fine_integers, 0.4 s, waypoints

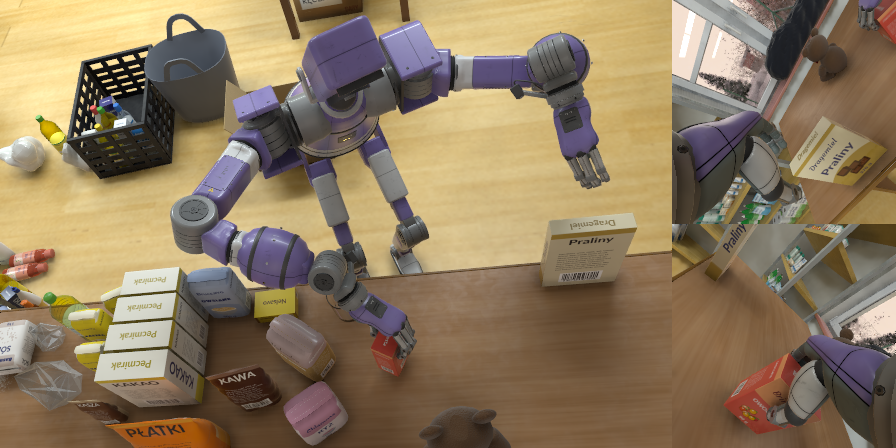R 623 -109 119, 28 -8 -96, 68 72 14, 45, tips 15 12 124, 21 73 125, 4 72 125, -13 72 121. L 534 360 322, 29 35 -89, -89 44 -12, 59, tips 15 -10 125, 21 -84 125, 4 -83 125, -13 -84 121. Camera 1094 -156 1303, -56 2 -83, 33 92 -20
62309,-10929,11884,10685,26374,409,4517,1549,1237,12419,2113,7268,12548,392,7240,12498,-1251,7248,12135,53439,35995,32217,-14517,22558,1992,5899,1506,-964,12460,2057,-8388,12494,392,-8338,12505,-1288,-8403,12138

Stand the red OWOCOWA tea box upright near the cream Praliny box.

57586,-901,13875,16876,22927,-666,3047,1502,2671,12233,2097,6582,12433,407,6828,12384,-1240,7115,12140,53433,36003,32216,-14517,22558,1988,5928,1521,-1040,12455,2060,-8419,12521,394,-8334,12509,-1284,-8411,12135
